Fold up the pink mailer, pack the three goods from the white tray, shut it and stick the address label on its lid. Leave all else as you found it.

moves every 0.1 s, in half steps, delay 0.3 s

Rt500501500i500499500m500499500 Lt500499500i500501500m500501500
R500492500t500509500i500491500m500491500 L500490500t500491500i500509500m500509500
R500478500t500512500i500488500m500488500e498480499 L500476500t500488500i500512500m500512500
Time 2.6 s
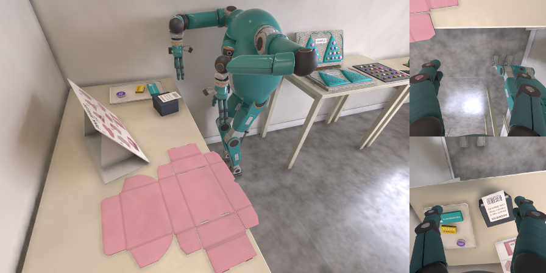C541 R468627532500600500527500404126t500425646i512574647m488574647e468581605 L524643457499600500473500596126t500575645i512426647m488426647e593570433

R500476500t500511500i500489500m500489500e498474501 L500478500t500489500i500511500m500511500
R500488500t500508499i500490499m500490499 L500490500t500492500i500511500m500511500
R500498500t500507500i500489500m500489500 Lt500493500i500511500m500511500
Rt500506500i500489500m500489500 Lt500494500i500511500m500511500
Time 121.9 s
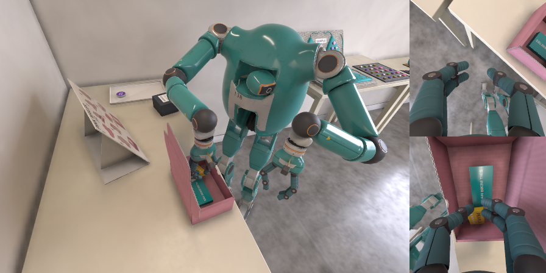C541 R504651372500600500409500459013t500485645i512514647m488514647e475596440 L566641347483595474416500554032t500526645i512476646m488476646e642617372

R495530517
R499528504
R502524494
R505520491
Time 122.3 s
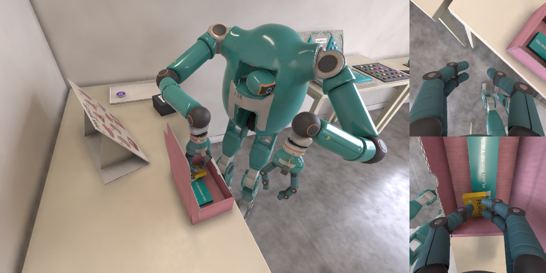C541 R500657383500600500409500459013t500484645i512514647m488514647e467601449 L566641347483595474416500554032t500526645i512476646m488476646e642617372

R505516491
R504514489
R502512486
R503510482
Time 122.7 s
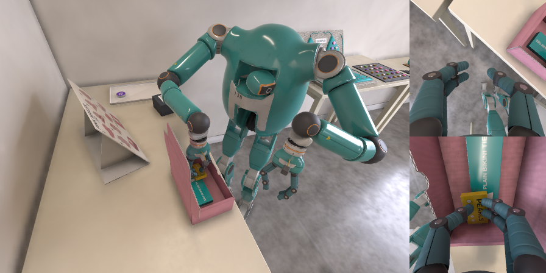C541 R501663382500600500409500459013t500484645i512514647m488514647e469604449 L566641347483595474416500554032t500526645i512476646m488476646e642617372

R500510479
R499510477t500499501m500502501
R497508476i500502501m500503501
R498508479i500503501
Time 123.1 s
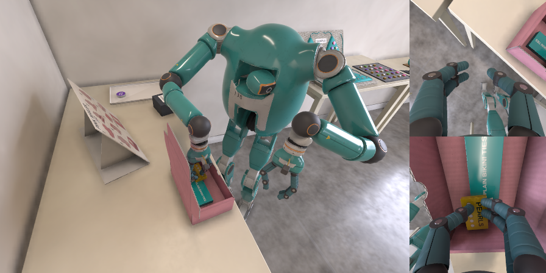C541 R501664380500600500409500459011t500485645i512513646m488513646e471604447 L566641347483595474416500554032t500526645i512476646m488476646e642617372

R499510483t500498501i500501500
R499510489
R497508495m500500501
Rt500497502m500499500
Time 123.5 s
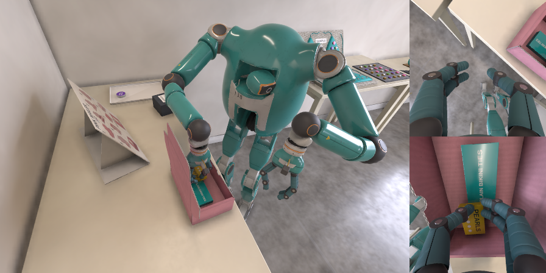C541 R501664375500600501409500459012t500485645i512515647m488514646e474603444 L566642347483595475416500554032t500526645i512476646m488476646e642617372

hold
hold
R495494503t500497502
R491480508
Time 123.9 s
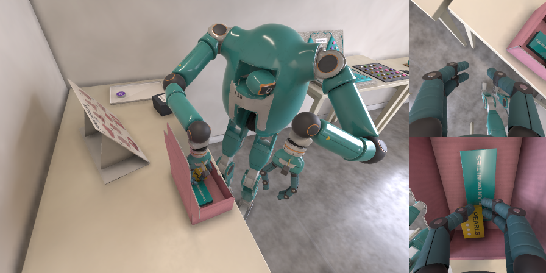C541 R501664374500600501409501459013t500485645i512515646m488515647e475603443 L566642347483595474416500554032t500526645i512476646m488476646e642617372

R486478517
R481484528500496500500t500501499e468490524
R476494537500492500500
R477496533500492500500
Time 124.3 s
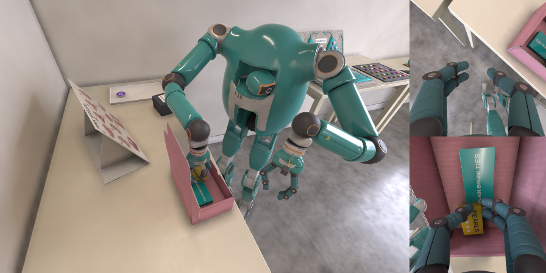C541 R500662374500600500409500459015t500483646i512515646m488515647e474602444 L566642347483595475416500554032t500526645i512476646m488476646e642617372

R485498521
hold
hold
hold
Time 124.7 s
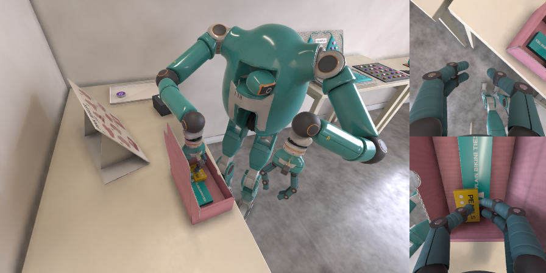C541 R496660381500600500411500455014t500484646i512515646m488515647e467601449 L566641347483595474416500554032t500526645i512476646m488476646e642617372

hold
Rt500496500
Rt500493501
Rt500492502
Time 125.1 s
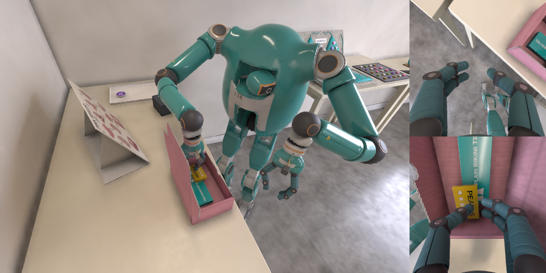C541 R495660382500600500411500455014t500484646i512515646m488515647e466601450 L566641347483595474416500554032t500526645i512476646m488476646e642617372

Rt500492502
Rt500492501
Rt500491501
Rt500491501
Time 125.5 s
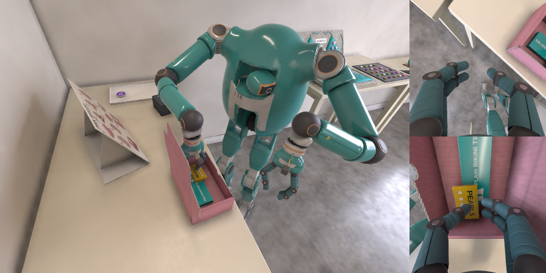C541 R495660382500600500411500455021t500477647i512515646m488515647e466601450 L566641347483595474416500554032t500526645i512476646m488476646e642617372

Rt500491501
Rt500491500
Rt500491500
Rt500491500
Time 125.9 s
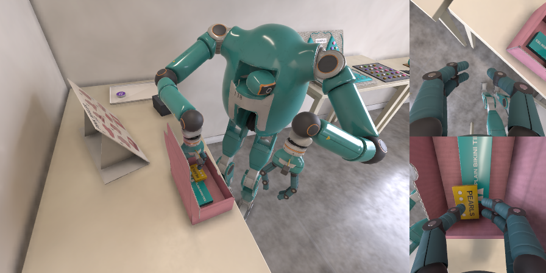C541 R495660382500600500411500455030t500468648i512515646m488515647e466601450 L566641347483595474416500554032t500526645i512476646m488476646e642617372

Rt500491500
Rt500497498
Rt500491499
Rt500491499
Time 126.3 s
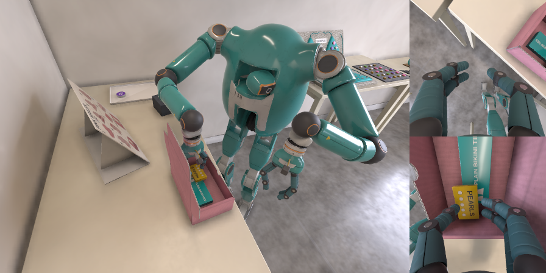C541 R495660382500600500411500455042t500456648i512515646m488515647e466601450 L566641347483595474416500554032t500526645i512476646m488476646e642617372

Rt500491499
Rt500491499
Rt500493498
Rt500495499
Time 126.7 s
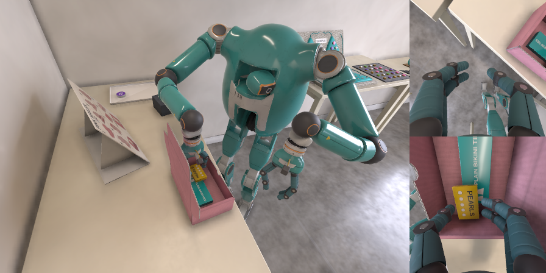C541 R495660382500600500411500455049t500448647i512515646m488515647e466601450 L566641347483595474416500554032t500526645i512476646m488476646e642617372

hold
hold
hold
R500514500
R500528500
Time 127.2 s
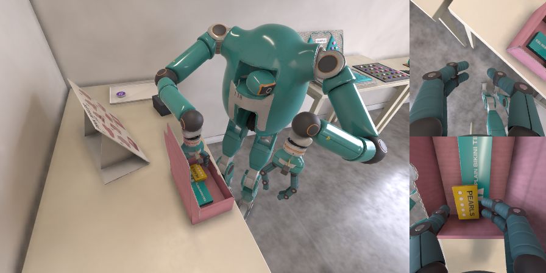C541 R495660382500600500411500455059t500439646i512515646m488515647e466601450 L566641347483595474416500554032t500526645i512476646m488476646e642617372

R499532502
R498528501
R498518501
R500506500
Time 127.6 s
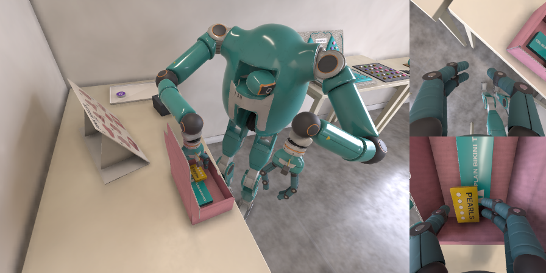C541 R495664382500600500411500455059t500439646i512515646m488515647e466603450 L566641347483595474416500554032t500526645i512476646m488476646e642617372

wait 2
R500500500t500509501i500494498m500494498
hold
Rm500494498
Rt500506500i500495499m500495498
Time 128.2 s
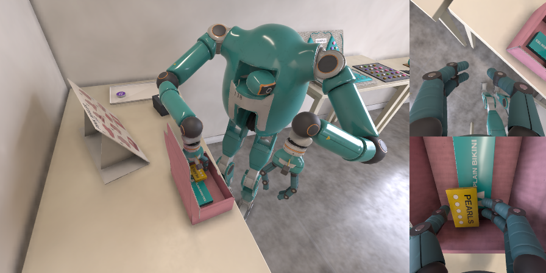C541 R495667382500600500411500455059t500439646i512515646m488515647e467605451 L566641347483595474416500554032t500526645i512476646m488476646e642617372

Rt500507500m500494498
Rt500509500i500495499m500494497
Rt500511500i500494498m500494497
hold
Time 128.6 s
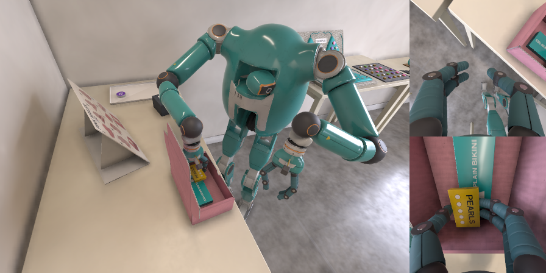C541 R495667382500600500411500455047t500446646i512510645m488510645e467605451 L566641347483595474416500554032t500526645i512476646m488476646e642617372

Rt500511500
Rt500511500
hold
hold
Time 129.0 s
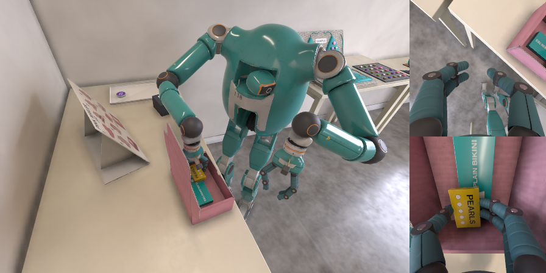C541 R495667382500600500411500455045t500448646i512510645m488510645e467605451 L566641347483595474416500554032t500526645i512476646m488476646e642617372

R501494498
R502486492
R508486475500502500500
R515492457500504500500
R521496446
R520498443500504500500
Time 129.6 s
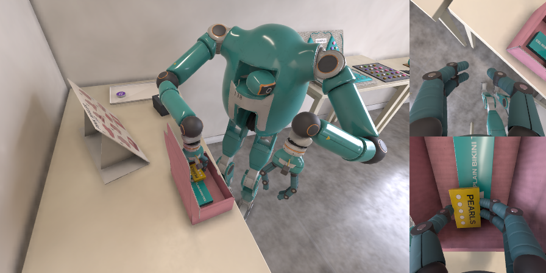C541 R495665382500600500411500455045t500448646i512510646m488510645e467604450 L566641347483595474416500554032t500526645i512476646m488476646e642617372

R519500445
R518502447498504501500
R515506457
R512510468500502500500
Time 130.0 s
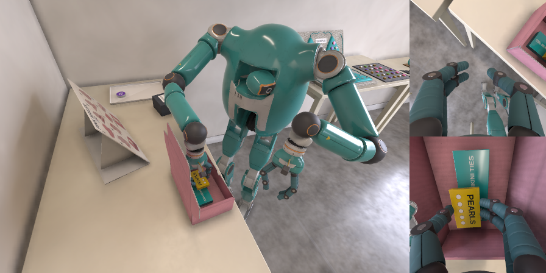C541 R499664371500600501409500458045t500449646i512510646m488510645e476601441 L566641347483595474416500554032t500526645i512476646m488476646e642617372

R505512483
R502508492
R501506498
hold
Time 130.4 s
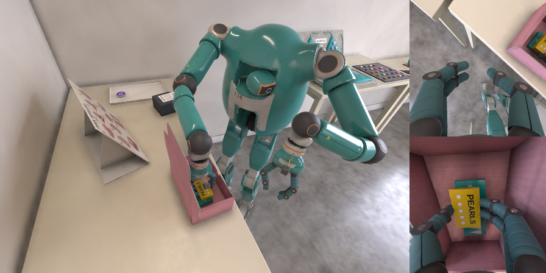C541 R502665361500600501408500460045t500449646i512510646m488510645e488599434 L566641347483595474416500554032t500526645i512476646m488476646e642617372

hold
hold
Rt500493499i500503499m500503499
Rt500491499
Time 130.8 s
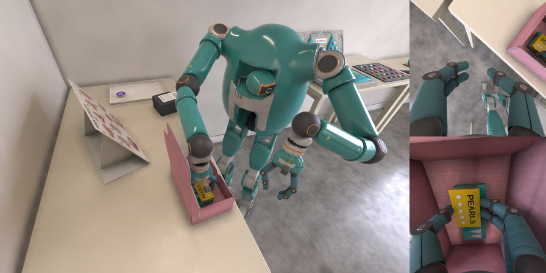C541 R502667360500600500408500460045t500449646i512510646m488510645e489599433 L566641347483595474416500554032t500526645i512476646m488476646e642617372

hold
Rt500495499i500504500m500504500
Rt500499500i500504501m500504501
Rt500502501i500503502m500502502
Rt500503501i500501501m500500501
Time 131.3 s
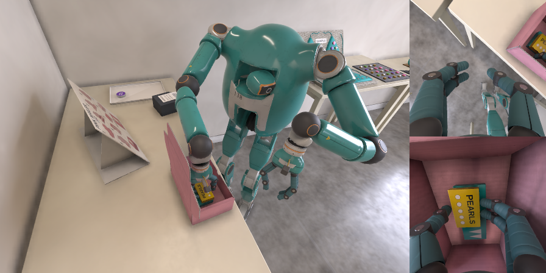C541 R502667360500600500408500460055t500441645i512513645m488513644e489599433 L566641347483595474416500554032t500526645i512476646m488476646e642617372

Ri500500501m500500501
hold
Rt500501500m500501501
hold
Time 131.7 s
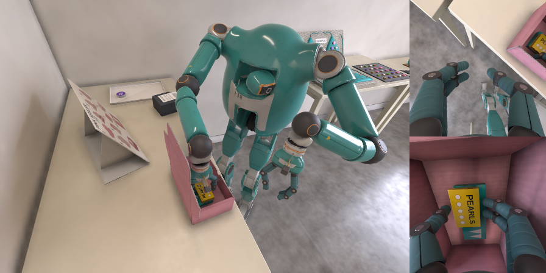C541 R502667360500600500408500460057t500442646i512516646m488516646e489599433 L566641347483595474416500554032t500526645i512476646m488476646e642617372

hold
R501470502
R504440507
R510418516e462468509
R515420526e462468509
R511448518
R505482506
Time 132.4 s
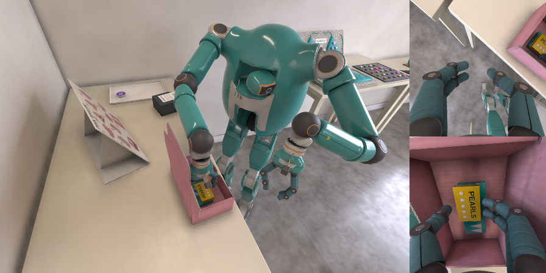C541 R503660361500600500408500460057t500443646i512516647m488517647e487597433 L566641347483595474416500554032t500526645i512476646m488476646e642617372

hold
R500500500
hold
R499500504t500519500i500519500m500518500
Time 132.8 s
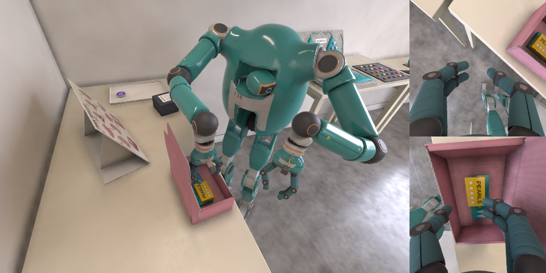C541 R505649364500600500408500460057t500443646i512516647m488517647e481592435 L566641347483595474416500554032t500526645i512476646m488476646e642617372

R492500527t500512500i500529500m500528500
R485498554
R475496580
R470496598
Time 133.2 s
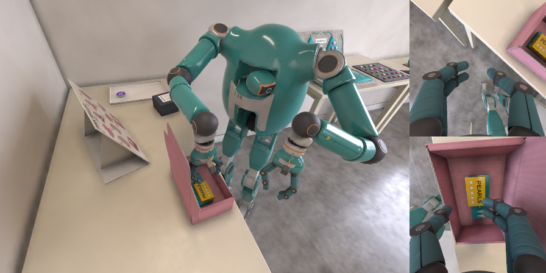C541 R505649365500600500408500460056t500446646i512519647m488519647e481593435 L566641347483595474416500554032t500526645i512476646m488476646e642617372

R466498605500500500500i500502500
R463498606
R460498603
R456500602e443498591
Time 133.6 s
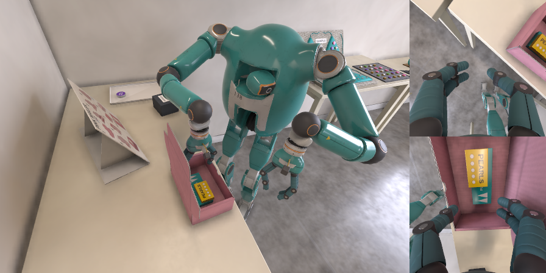C541 R500648381500600500408500460072t500455646i512544647m488544647e467597447 L566641347483595474416500554032t500526645i512476646m488476646e642617372

R456500602
R454498601
R453500599
R450498595
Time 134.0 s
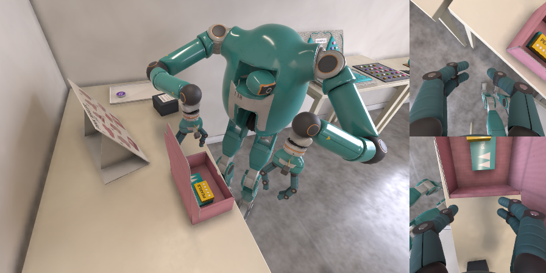C541 R492648404500600499408499460073t500455646i512545647m488544647e453599466 L566641347483595475416500554032t500526645i512476646m488476646e642617372

R441498591
R434496586
R429494583
R425494580
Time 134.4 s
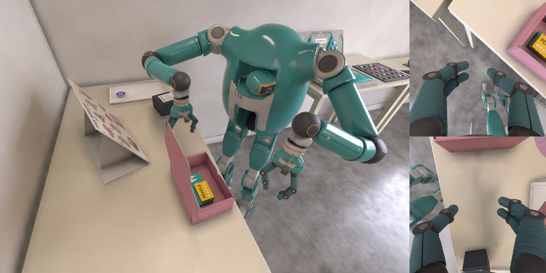C541 R482647425500600499408500460073t500455646i512545647m488544647e444596489 L566641347483595475416500554032t500526645i512476646m488476646e642617372

R423494579
R423494579
R425494580
R425494580
